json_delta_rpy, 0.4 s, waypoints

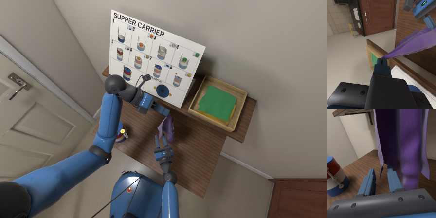R 477 51 151, 74 63 -22, 65 -76 0, 31. L 521 49 432, 18 -81 -56, 22 59 -78, 2. Base. Camera 293 -51 1037, 36 17 -92, 47 -88 2

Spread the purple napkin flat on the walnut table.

{"right": {"position": {"x": 0.6, "y": 0.4, "z": -1.4}, "grip": 0.28}, "left": {"position": {"x": -0.1, "y": -0.1, "z": 0.1}, "grip": 0.03}, "base": {"forward": 0.1, "left": 0.0, "turn_left": 0.0}}
